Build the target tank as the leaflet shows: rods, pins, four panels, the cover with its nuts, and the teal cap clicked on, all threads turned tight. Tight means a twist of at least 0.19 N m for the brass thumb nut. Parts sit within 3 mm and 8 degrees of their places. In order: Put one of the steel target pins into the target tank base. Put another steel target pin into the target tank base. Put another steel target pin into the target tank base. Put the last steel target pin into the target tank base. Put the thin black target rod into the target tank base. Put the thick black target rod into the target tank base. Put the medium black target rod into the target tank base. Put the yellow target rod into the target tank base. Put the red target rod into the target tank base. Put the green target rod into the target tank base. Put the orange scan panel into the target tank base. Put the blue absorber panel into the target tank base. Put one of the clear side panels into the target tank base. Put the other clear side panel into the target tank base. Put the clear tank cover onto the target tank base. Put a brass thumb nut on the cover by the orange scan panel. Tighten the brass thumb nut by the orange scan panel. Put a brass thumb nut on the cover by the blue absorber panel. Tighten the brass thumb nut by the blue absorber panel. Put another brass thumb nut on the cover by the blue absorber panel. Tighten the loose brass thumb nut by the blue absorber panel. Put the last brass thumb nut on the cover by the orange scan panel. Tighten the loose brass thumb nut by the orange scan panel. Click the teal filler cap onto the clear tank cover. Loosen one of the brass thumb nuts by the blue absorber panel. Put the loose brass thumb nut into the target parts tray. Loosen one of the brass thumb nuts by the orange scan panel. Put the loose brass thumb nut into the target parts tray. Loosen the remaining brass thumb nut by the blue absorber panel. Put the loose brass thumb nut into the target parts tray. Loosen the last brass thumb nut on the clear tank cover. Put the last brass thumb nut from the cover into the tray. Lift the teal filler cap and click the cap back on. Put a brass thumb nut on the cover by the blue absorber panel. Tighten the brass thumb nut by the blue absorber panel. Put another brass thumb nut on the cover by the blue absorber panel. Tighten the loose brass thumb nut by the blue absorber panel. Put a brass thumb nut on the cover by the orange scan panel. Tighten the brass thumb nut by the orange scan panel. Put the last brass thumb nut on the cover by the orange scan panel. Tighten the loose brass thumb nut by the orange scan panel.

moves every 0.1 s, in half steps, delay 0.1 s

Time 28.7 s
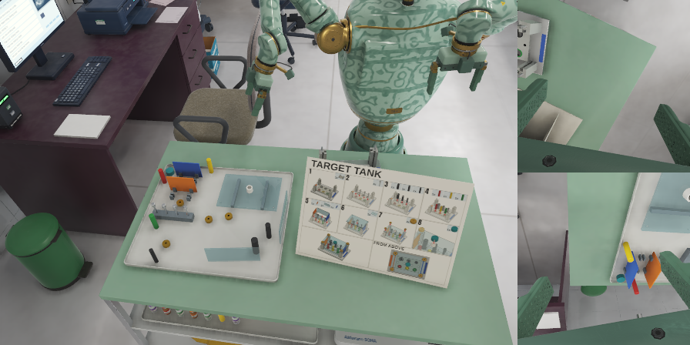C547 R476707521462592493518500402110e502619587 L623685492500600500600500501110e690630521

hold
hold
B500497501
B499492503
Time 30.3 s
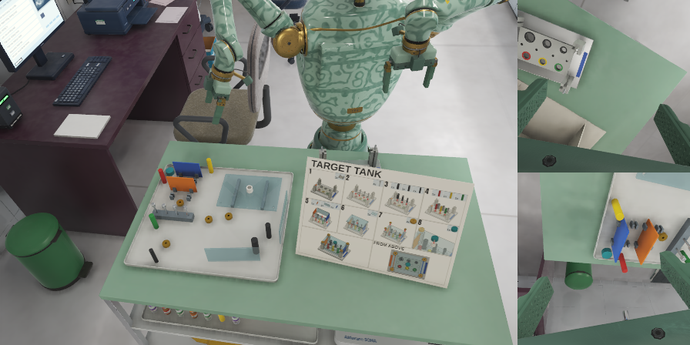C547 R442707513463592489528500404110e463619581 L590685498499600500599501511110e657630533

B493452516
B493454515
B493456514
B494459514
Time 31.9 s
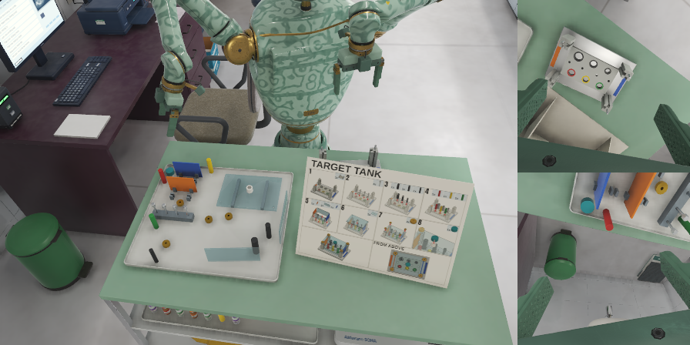C547 R407707501464592485537500407110e419619571 L556685501499600500598501521110e617630543

Re477520508
Re447548517
Re431568519
R497500501e431576514
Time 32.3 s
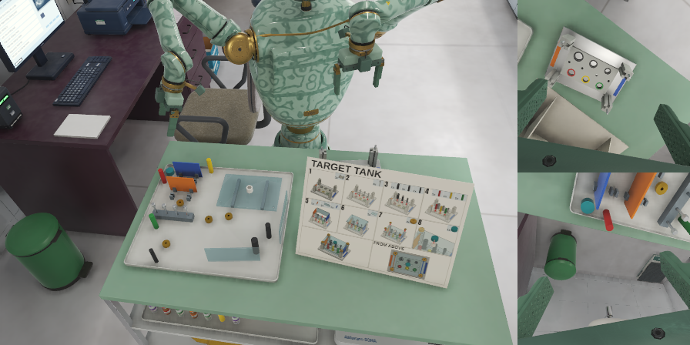C547 R408707501464592485537500407110e414624572 L557685501499600500598501521110e617630543

R499498502e438578508
R499498502e445580502
Re451580497
Re460578492
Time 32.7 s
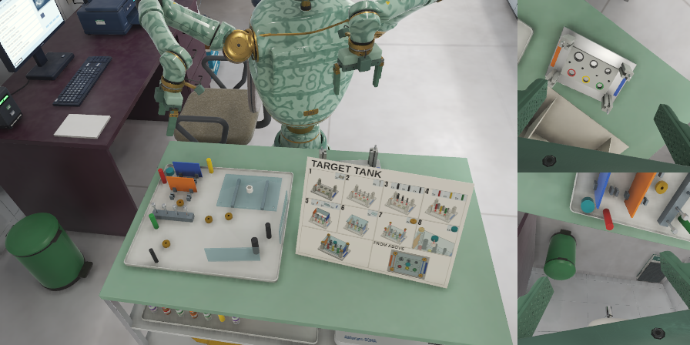C547 R407707501464592485538500407110e400641575 L557685501499600500598501521110e617630543

R499500502e468576489
Re473570486
hold
hold
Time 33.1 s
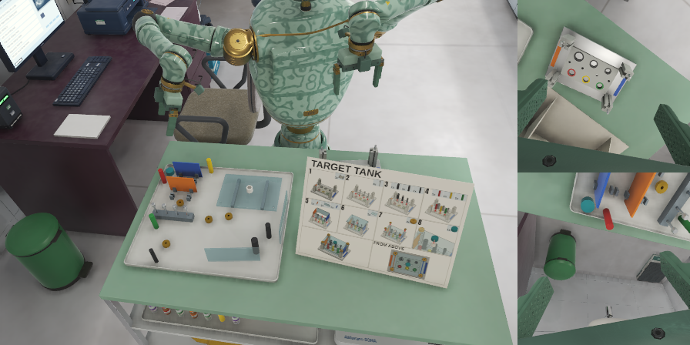C547 R408707501464592485538500408110e393657573 L556685501499600500598501521110e617630543

hold
hold
hold
R497508488502500496460 L516504503498500499500
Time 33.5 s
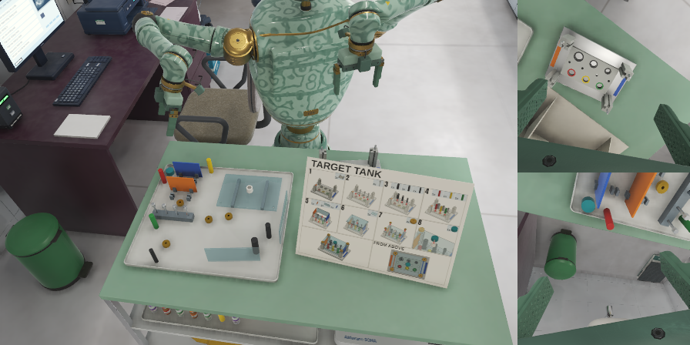C547 R408707501464592485538500407110e392658572 L556685501499600500598501521110e617630543

R491518470502498494460e492524473 L534510506496500498500
R485532448505496489460e488540456 L560518508492500499500
R482542429504492484460e490548441 L580524510488500497500
R479550417505490483471 L592528513488500497500
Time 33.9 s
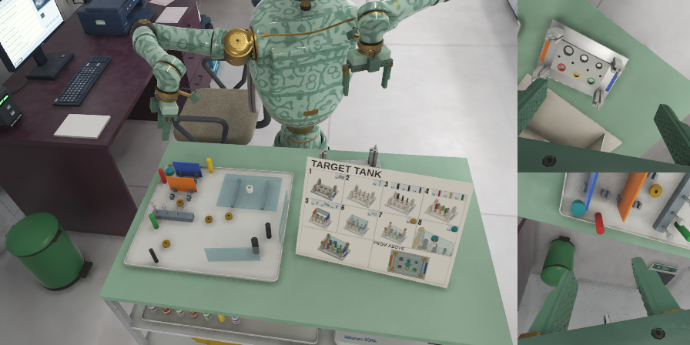C547 R405713493470595487540500408042e391663567 L566688502500600495598501521110e624631546

R476554414507490483500 L598530516486500496500
R475558411507492483500 L599530514486500496500
R474556408508492482500 L599530512486500496500
R474556408508490482500 L601530513486500496500
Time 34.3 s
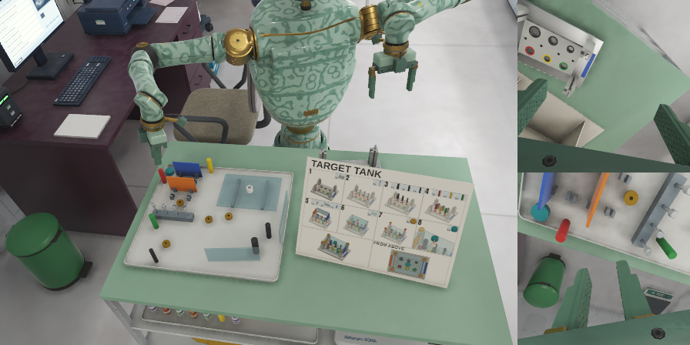C547 R400725474484598492546500411027e391675551 L587695505502599485598501520110e641639557

R474556413507490483500 L600530515486500496500
R478556423506492485500 L600530515486500496500
R484554436505492489500 L599530514487500495500
R489548460503494493500 L600530515487498495500
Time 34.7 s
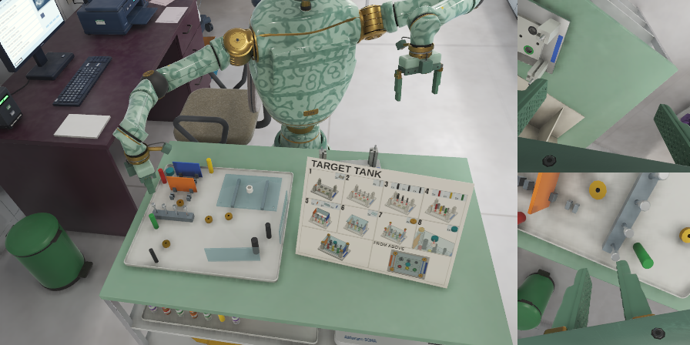C547 R395737456498600499551500414027e398689531 L609701507504597474598501520110e655652572

R494536484 L599528514488498497500
R497520497 L594526514488500497500
L586526513489500495500
L566520509491500496500
